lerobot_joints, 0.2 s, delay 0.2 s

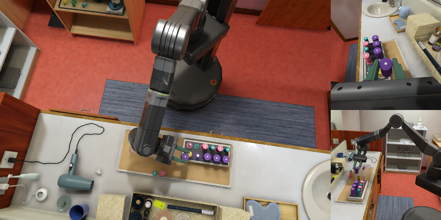R joints -30 64 52 60 77 68, 525 449 156, -43 73 -53, 86 51 0, 31. Torso joints 404. Camera 621 437 1073, -18 -20 -96, -74 67 0
{"j1.pos": -30.3, "j2.pos": 63.7, "j3.pos": 52.4, "j4.pos": 60.0, "j5.pos": 76.8, "j6.pos": 67.8, "grip.pos": 29, "t1.pos": 403.9}

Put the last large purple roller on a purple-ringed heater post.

{"j1.pos": -35.0, "j2.pos": 63.4, "j3.pos": 57.1, "j4.pos": 62.6, "j5.pos": 72.1, "j6.pos": 65.3, "grip.pos": 25, "t1.pos": 403.9}
